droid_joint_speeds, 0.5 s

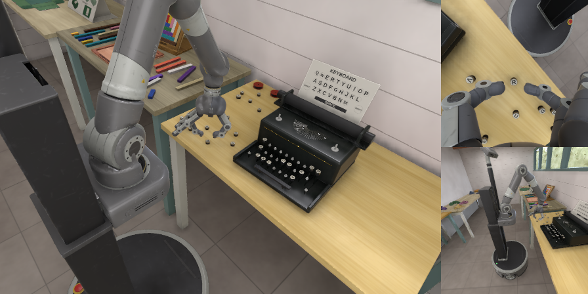R joints -18 26 -3 121 -17 52 -131, 448 90 40, -18 -11 -98, -71 71 5, 35, tips 0 -30 157, 30 125 157, 0 28 160, -30 125 157. Torso joints 684. Base. Camera -136 -576 784, 52 53 -67, 74 -67 5

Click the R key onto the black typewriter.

[-0.01, 0.02, 0.01, 0.00, 0.01, -0.02, 0.02, 0.77, 0.000, 0.000, 0.000, 0.000, 0.000, 0.000, 0.000, 0.000, 0.000, 0.000, 0.000, 0.000, 0.000, 0.000, 0.000, 0.000]
